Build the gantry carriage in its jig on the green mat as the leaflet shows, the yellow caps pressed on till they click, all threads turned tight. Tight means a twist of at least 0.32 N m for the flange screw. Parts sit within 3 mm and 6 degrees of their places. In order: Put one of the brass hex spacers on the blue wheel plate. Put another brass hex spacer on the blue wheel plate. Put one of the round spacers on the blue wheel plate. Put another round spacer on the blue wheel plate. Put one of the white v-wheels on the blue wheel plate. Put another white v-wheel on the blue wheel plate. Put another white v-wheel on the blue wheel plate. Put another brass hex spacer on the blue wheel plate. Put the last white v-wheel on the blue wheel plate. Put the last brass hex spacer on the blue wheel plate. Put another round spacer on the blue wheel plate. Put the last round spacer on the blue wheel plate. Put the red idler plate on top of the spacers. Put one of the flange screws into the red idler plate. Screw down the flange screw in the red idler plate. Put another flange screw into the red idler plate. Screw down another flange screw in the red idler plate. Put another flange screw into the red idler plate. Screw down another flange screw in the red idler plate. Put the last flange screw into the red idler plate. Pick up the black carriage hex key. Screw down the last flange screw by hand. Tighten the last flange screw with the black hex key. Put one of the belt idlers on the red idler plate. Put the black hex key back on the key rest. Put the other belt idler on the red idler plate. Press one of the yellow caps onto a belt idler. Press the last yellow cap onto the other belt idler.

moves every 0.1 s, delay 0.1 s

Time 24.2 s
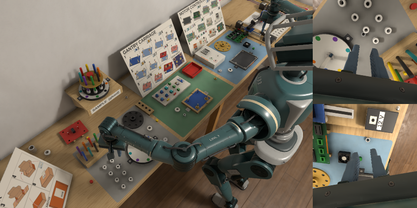C551 R685747606500600500593500463023e709687534 L456747376501600500401501513023e525691345

hold
hold
hold
R500502500
R501514499
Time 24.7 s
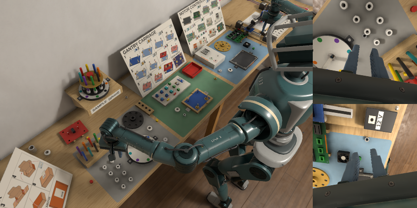C551 R685747606500600500593500463023e709687534 L457747375500600500401500513023e525691345

R502527498
R503535498500501500500
R503538498
R502536499
R501533500500501501500
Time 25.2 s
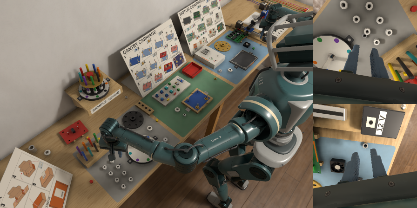C551 R686764605500600500593500462023e708690535 L457747375500600500401500513023e525691345

R500526500
R500519500500500500500
R500510499
hold
hold
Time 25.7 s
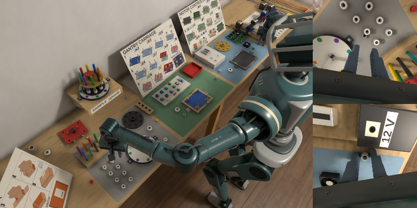C551 R686773604500600500592500461023e705692537 L457747375500600500401500513023e525690345

R500503500499500500477
hold
hold
hold
hold
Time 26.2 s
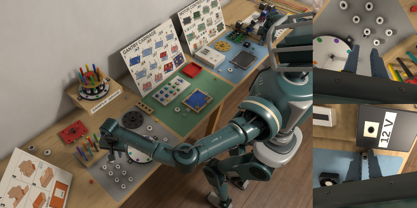C551 R687773604501600500592499461013e705692537 L457747375500600500401500513023e525691345

hold
R499501500
R499489500
R498474499
R495460495
R488454489
R476464477
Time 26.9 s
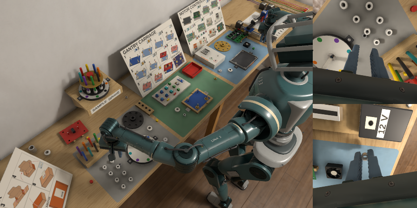C551 R684760603500600500592500461013e711690533 L457747375500600500401500513023e525691345

R464477467
R458489461
R455497459
R455501459
R455501458
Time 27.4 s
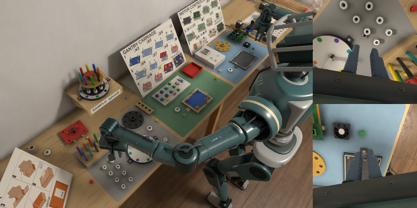C551 R663752584500600500592500461013e716691530 L457747375500600500401500513023e525691345

R454501458
R454501458
R454501459500499500500e481491511
R455501459e475488514
R455500459e470488515
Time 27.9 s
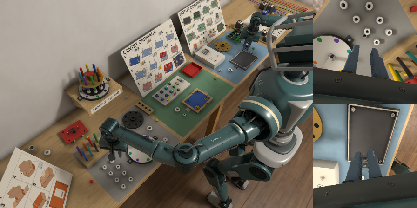C551 R641752563500600501592500462013e710688534 L457747375500600500401500513023e525690345

R455500459e466488515
R455500460
R456500460
R456500459
R455500459e449490508
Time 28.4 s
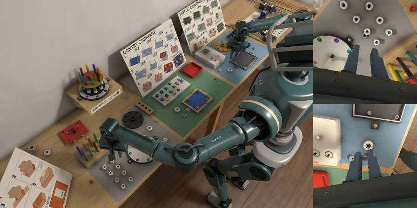C551 R613752538500600500593500462013e684681543 L457747375500600500401500513023e525690345

R455500460e446489504
R455500460e445492500
R455500460e442495495
R456500460e444496491
R455499460e444497486
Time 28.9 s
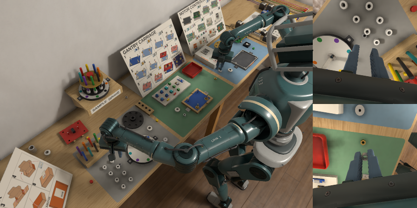C551 R591752517500600500593500462013e659677543 L457747375500600500401500513023e525691345

R455500460
R455500460500500500500
R458502461
R468511470
R480518482
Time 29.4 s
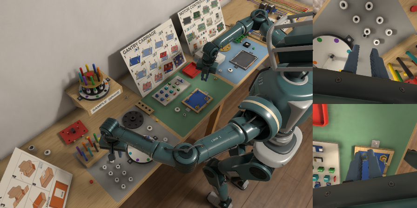C551 R566752494501600500592500462013e629678532 L457747375500600500401500513023e525691345

R491513493
R498505499
hold
hold
hold
